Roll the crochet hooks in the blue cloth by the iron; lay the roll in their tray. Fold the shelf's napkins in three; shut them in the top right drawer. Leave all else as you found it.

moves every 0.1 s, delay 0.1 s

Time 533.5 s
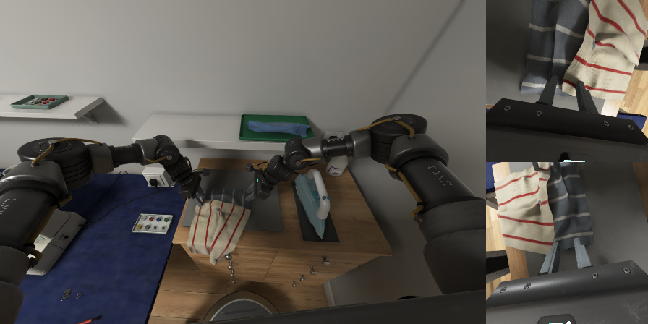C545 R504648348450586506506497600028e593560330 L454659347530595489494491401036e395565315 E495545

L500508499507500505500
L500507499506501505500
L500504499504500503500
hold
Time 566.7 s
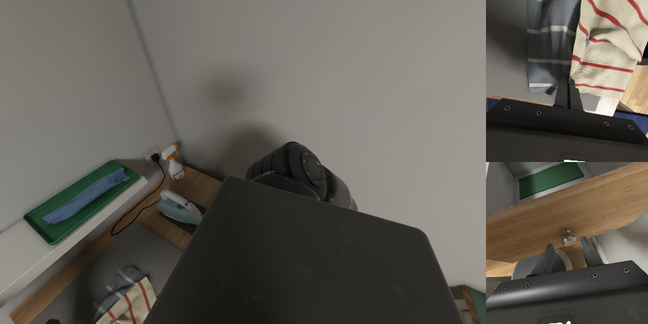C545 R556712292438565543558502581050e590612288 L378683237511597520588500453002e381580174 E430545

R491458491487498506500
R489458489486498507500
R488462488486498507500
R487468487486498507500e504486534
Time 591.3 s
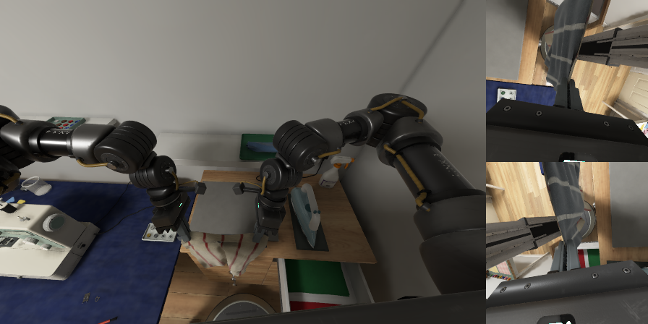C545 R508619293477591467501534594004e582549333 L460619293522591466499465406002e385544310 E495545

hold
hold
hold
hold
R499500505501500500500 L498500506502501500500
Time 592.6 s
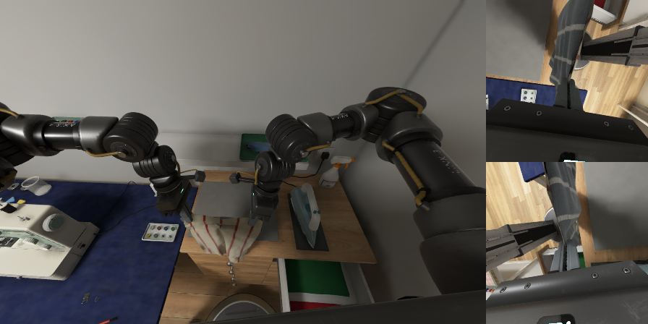C545 R505622308477596482505520598004e579545334 L458622311522595480495480402002e385542310 E495545

R496506521507501500500 L497505523507502500500
R497507521507501499500 L498507522507501500500
R498508521508501499500 L498509521508500500500
R497510520508500500500 L497511521508500499500
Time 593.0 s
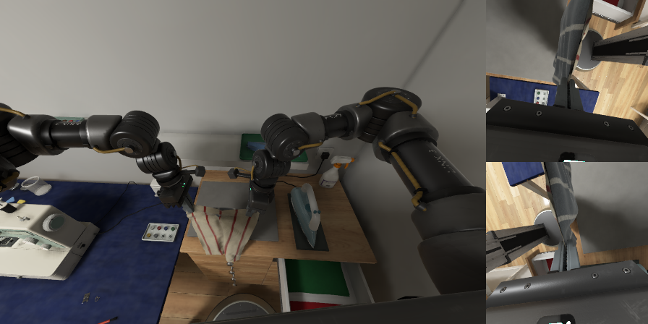C545 R504624316477597491506511599004e578546334 L457624319522597488494489401002e385543310 E495545

R497512520508500500500 L497512520509500499500
R497514520508500500500 L497513520509500500500
R498516520508500499500 L498515520508500500500
R498517520508500500500 L498516519508500499500
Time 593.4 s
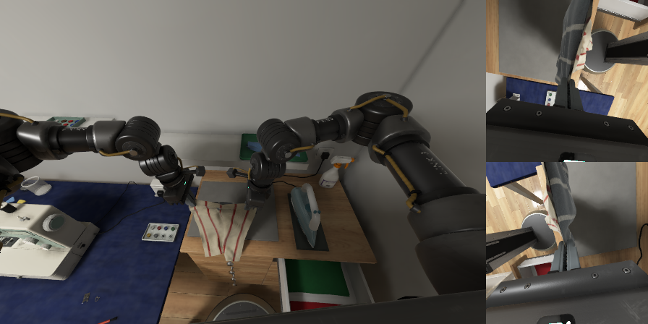C545 R503630325478597502506500600004e576548335 L456630327522597499493501400002e384546310 E495545

R498517520509500500500 L498517519508500499500
R499517519509500500500 L498518519509500499500
R499516519508500499500 L498517519509500500500
R500517519508500499500 L499517519508500500500
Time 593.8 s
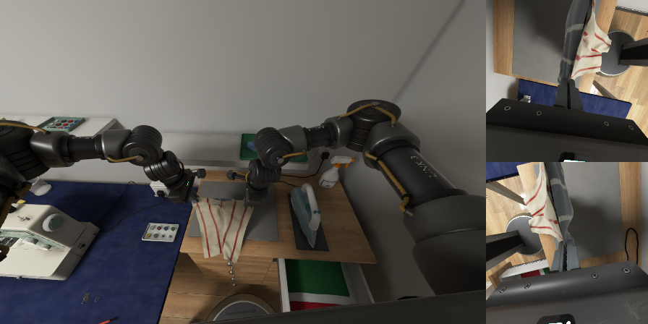C545 R502638334478597514506487599004e574554335 L455638336524596512493514401002e383553310 E495545

R500517519509500500500 L501516519508499499500
R501515519510500500500 L501516519509499499500e499511499
R502515519510500499500 L501515519511500499500
R501515519511500499500 L501515519511500500500
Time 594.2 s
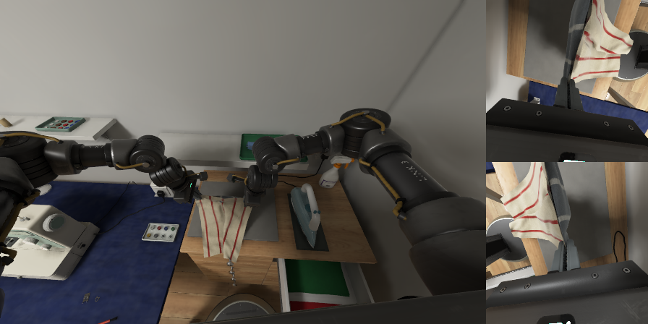C545 R502644341479594525506475597004e573558335 L455644344524594522494524403002e383558310 E495545

R501516518511501500500 L501515518511500500500
R501515519511500500500 L501515519511500499500
R502515519510500500500 L501516519511500499500
R502515519511500499500 L502516519511500499500
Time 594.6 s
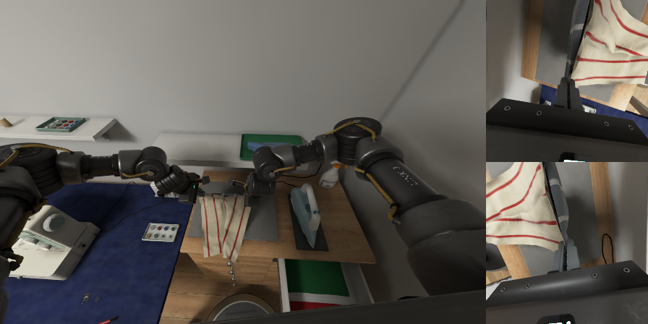C545 R502652350480589541505459591004e572566334 L456652353525589538494541409002e383566308 E495545

R502515519511500499500 L502515518511500499500
R501515518511500500500 L501514519511500499500
R501514519510500500500e500511498 L501513519510500499500
R502513520510500499500 L502513519510500499500
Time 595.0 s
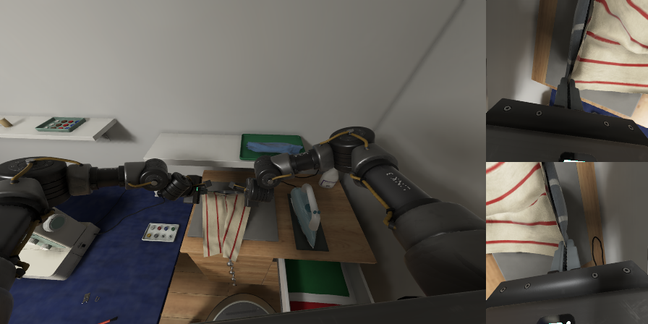C545 R503657357481583552505448585004e572570333 L456657360526583550495552415002e383572307 E495545

R501511520510500500500 L502512520510500499500
R501512520509500500500 L501512520510500500500
R501511520509500500500 L501511520509500500500
R502511521509500500500 L502510521509500499500
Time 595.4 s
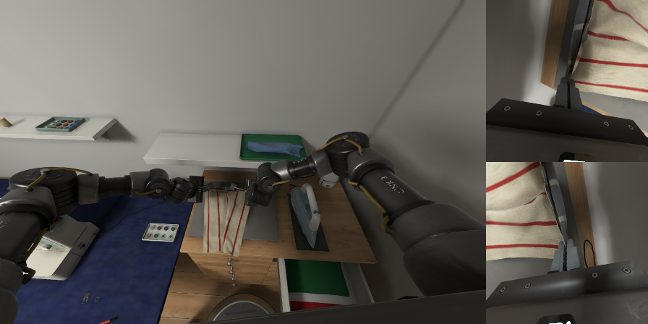C545 R503662366482575563505437577004e572574332 L457662368526575560495563423002e384579306 E495545

R502510521509500500500 L502510522509501499500
R502510521509500499500 L502509521509501499500
R501509520508500499500 L501509520508500499500e512508504
R501507516506500500500 L501507516507500499500e512503506
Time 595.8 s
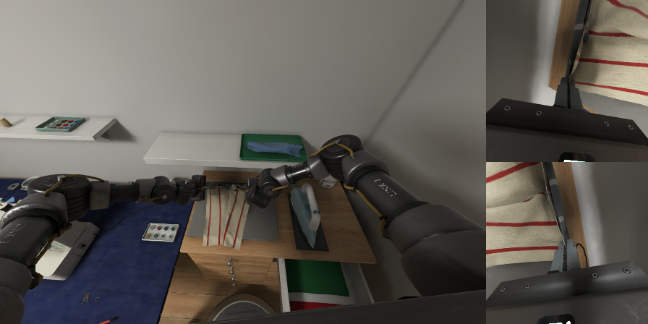C545 R504667375483567572504427569004e569577332 L457667377527567569496572431002e387585305 E495545

R501504512505500500500 L501504512505500500500e510501505
L501501506e506501503
R500500501 L500500502e502500501
hold
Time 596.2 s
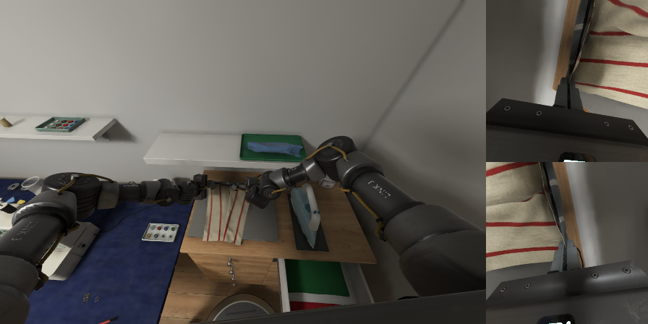C545 R504668379483563576504424564004e566578332 L457668382527563573496576435002e391586307 E495545

L500500500501500500500
L500500500
hold
hold
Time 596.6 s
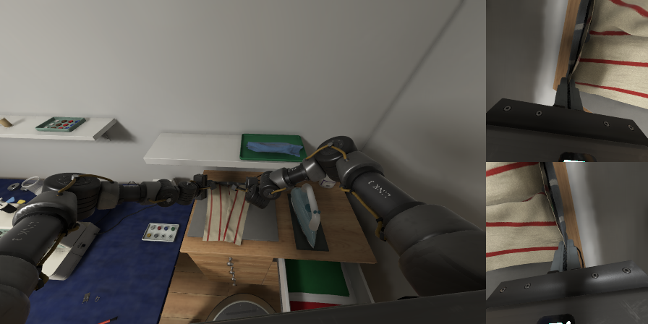C545 R504668379483563576504424564004e567578332 L457668382527563573496577436002e391586307 E495545

hold
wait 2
R500501497 L500501496499500500500
R500503493499500500500 L500503492498500500500
R499505488498500500500 L499505489498500500500
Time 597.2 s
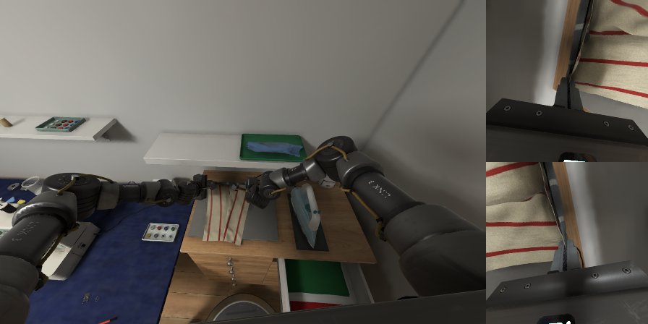C545 R504669378483563576504424565004e567578332 L457669381527563572496576435002e391586307 E495545

R499506486497500500500 L498506486497500500500
R498506485496500500500 L499507484496500500500
R498507484496500501500 L499507484495500500500
R498507483495500501500 L498507484495500500500
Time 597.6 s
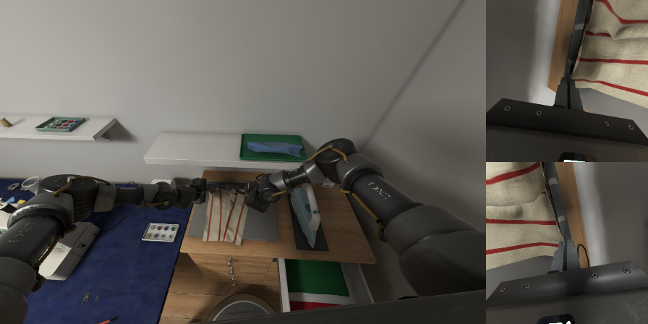C545 R504671372482567572504427568004e567580331 L457671375527567569496573432002e389587306 E495545

R499507483494500500500 L498507483494500501500
R499507484494500500500 L498507483494500501500
R498507484494500500500 L498507484494500500500
R498508484495500500500 L498507484495500500500
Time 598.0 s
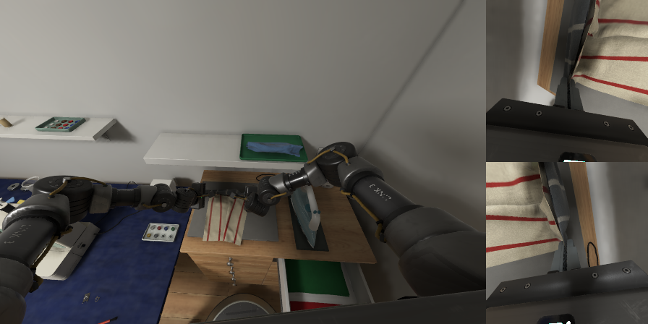C545 R503674365482572567505433574004e568583330 L456674368527572564495567426002e387586305 E495545

R498508484495500500500 L499508484495500501500
R498508484495500501500 L498508484495500501500
R499507484495500501500 L498508484495500500500
R499507484495500500500 L498508484495500500500
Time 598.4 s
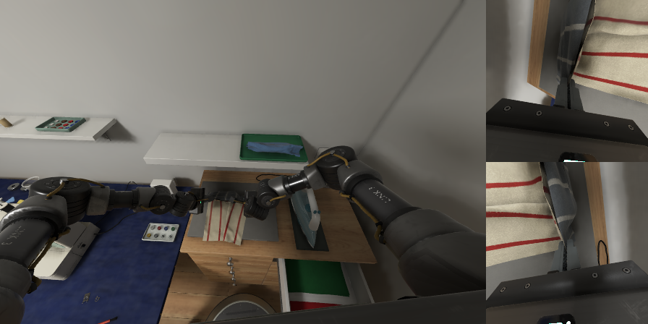C545 R502678359481577561505439579004e569585329 L455678361526577558495562421002e386587303 E495545

R499507485496500500500 L498507485495500500500
R498506488496500500500 L499505488496500501500
R499505491 L499504491497500500500
hold
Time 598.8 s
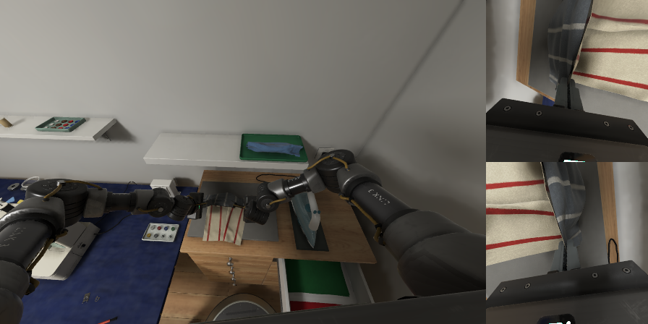C545 R501680353481580556505443582004e569587329 L455680356526580554495557418002e385587303 E495545

R500501498 L500501499
hold
hold
hold
R500500498499500500500 L500501497
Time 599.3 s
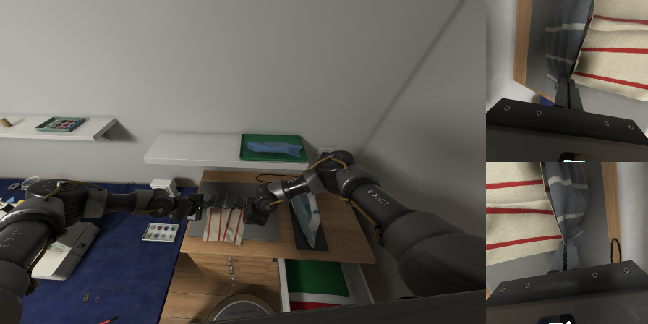C545 R501681352481581556505444582004e568588328 L454681355527581553495556417002e385587303 E495545

R500501496 L500502495499500501500
R500503494499500500500 L499503494
R500503492499500500500 L499502493499500500500
R500503492498500500500 L499503492498500500500
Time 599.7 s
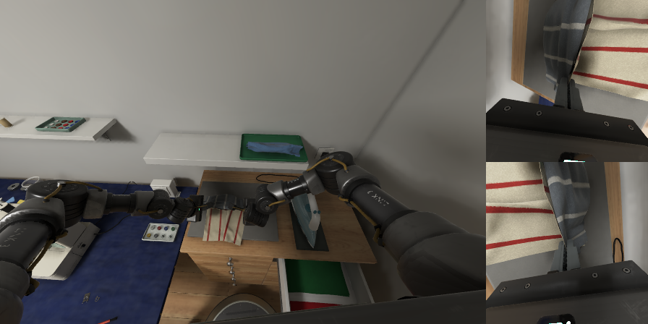C545 R501682351481581555505445583004e568588328 L454682353526581552495555417002e385588303 E495545

R500503492 L499503492498500500500
R501503494499500500500 L499503493
R501502495499500500500 L499502495499500500500
R500501497 L500501497
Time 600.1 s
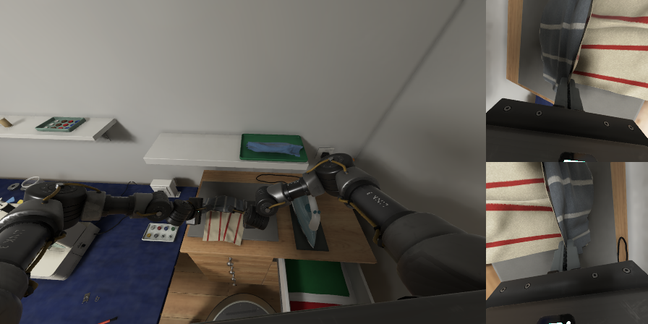C545 R501683347481582553505447584004e569590328 L454683350526582550495553415002e384588302 E495545

hold
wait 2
R501500500500500500490 L500500500500500500510
L500500500500500500504
R500500499500500500510 L500500500500500500507
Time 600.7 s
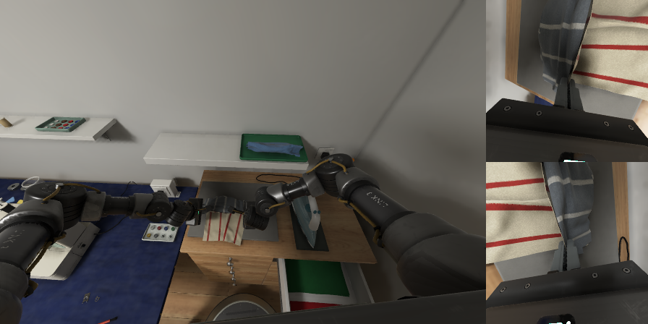C545 R501683347481583553505447585004e568590328 L454683350526583550495553415002e384588302 E495545

R500499499500500500506 L500499499
hold
hold
hold
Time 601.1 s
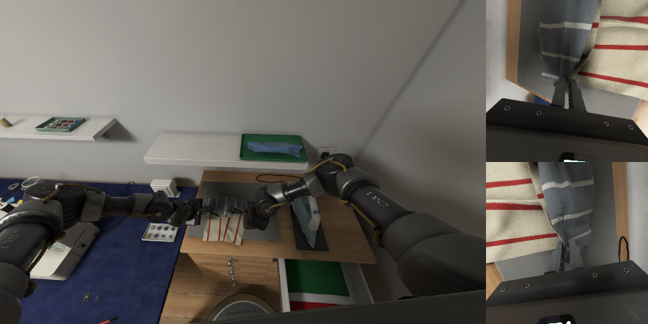C545 R501683347481583553505447584009e569590328 L454683350526583550495553415008e384588302 E495545

hold
R500500499500500500506 L500500500500500500506
L500500499
R500499496500500501510 L499499496500500500504
R501497492 L497497492
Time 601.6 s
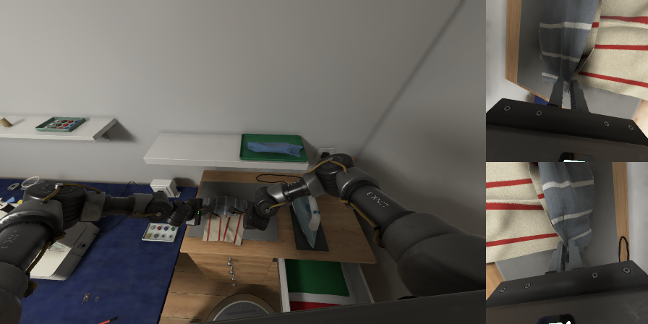C545 R501683347481583553505447584019e569590327 L454683349526583550495553415018e383588301 E495545

R503496489499500500500 L496496489
R503495488 L496495488499500500500
R503494487498500500503 L496494488497500500503
R503494487497500500500 L495494488496500500500
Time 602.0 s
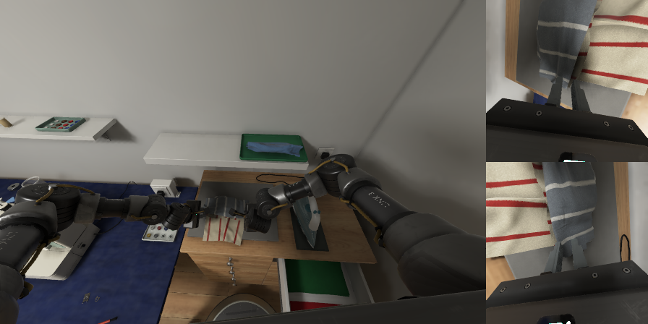C545 R502681342481583552505448585022e570590327 L452681345526583549495552415021e380587300 E495545

R503494489496500500500 L496494489496500501500
R503494490496500500500 L496493490496500501500
R503493492495500500500 L497493492495500500500
R502493492493500501500 L497494493493500500500
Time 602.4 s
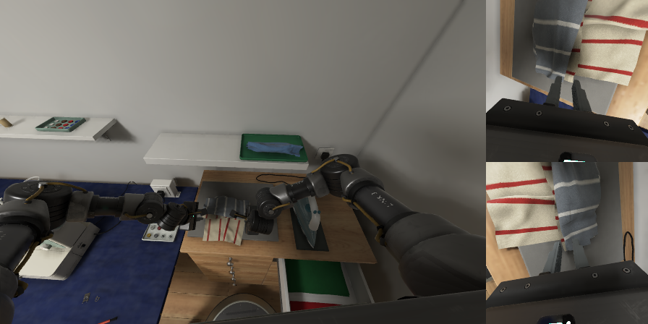C545 R504678337480586547505453588022e572589327 L450678340526586544494547412021e378583300 E495545

R501493493492500501500 L498493494492500500500
R501493493491500500500 L499492494492500501500
R501492494491500500500 L499492494491500501500
R501492495491500500500 L498492494491500501500
